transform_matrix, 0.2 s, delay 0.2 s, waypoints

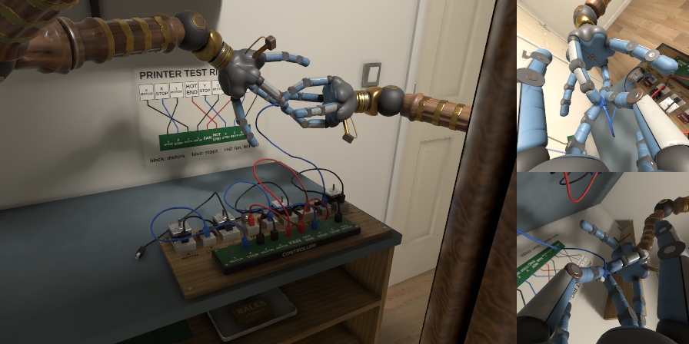R 625 -124 265, 33 94 0, 0 0 100, 5, tips 0 -12 177, 121 0 175, 0 12 178, -116 0 176. L 626 -100 270, -2 -80 -60, -100 2 1, 16, tips 0 18 178, 121 0 174, 0 -19 178, -121 0 175. Base. Camera -177 386 451, 82 -44 -37, -47 -88 1
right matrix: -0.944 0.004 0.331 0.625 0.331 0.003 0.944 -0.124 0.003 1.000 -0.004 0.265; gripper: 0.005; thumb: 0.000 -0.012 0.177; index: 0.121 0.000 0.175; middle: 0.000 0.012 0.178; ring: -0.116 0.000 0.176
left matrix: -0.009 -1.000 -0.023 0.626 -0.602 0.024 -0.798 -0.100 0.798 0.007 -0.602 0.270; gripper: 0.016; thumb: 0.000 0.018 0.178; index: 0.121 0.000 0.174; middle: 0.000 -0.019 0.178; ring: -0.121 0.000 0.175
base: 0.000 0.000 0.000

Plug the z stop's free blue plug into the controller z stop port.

right matrix: -0.943 -0.002 0.332 0.625 0.332 -0.001 0.943 -0.124 -0.001 1.000 0.002 0.265; gripper: 0.000; thumb: 0.000 0.010 0.162; index: 0.119 0.000 0.176; middle: 0.000 -0.021 0.153; ring: -0.115 0.000 0.177
left matrix: 0.000 -1.000 -0.022 0.627 -0.347 0.021 -0.938 -0.098 0.938 0.008 -0.347 0.268; gripper: 0.018; thumb: 0.000 0.019 0.179; index: 0.139 0.000 0.163; ring: -0.139 0.000 0.164
